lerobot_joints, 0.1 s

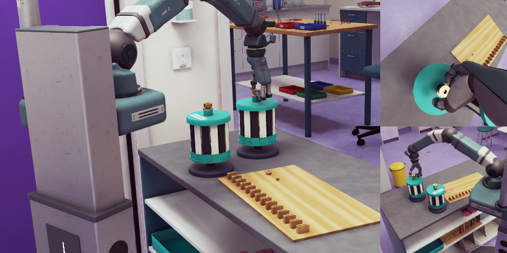R joints -1 57 65 59 117, 714 35 219, 26 54 -80, -35 -72 -60, 29, tips 16 24 124, 23 68 96, 4 68 101. Torso joints 767. Base. Camera -900 -1119 628, 71 65 -25, 66 -75 -6
{"j1.pos": -1.0, "j2.pos": 56.6, "j3.pos": 64.8, "j4.pos": 58.8, "j5.pos": 117.1, "grip.pos": 30, "thumb_x.pos": 15.6, "thumb_y.pos": 24.4, "thumb_z.pos": 123.8, "index_x.pos": 23.2, "index_y.pos": 68.1, "index_z.pos": 95.9, "middle_x.pos": 4.3, "middle_y.pos": 68.3, "middle_z.pos": 101.3, "t1.pos": 767.2, "forward.pos": 0.0, "left.pos": 0.0, "turn_left.pos": 0.0}

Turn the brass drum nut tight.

{"j1.pos": -0.1, "j2.pos": 58.9, "j3.pos": 60.3, "j4.pos": 61.0, "j5.pos": 86.2, "grip.pos": 31, "thumb_x.pos": 15.9, "thumb_y.pos": 24.1, "thumb_z.pos": 123.8, "index_x.pos": 23.2, "index_y.pos": 68.4, "index_z.pos": 95.8, "middle_x.pos": 4.4, "middle_y.pos": 68.9, "middle_z.pos": 101.4, "t1.pos": 767.2, "forward.pos": 0.0, "left.pos": 0.0, "turn_left.pos": 0.0}
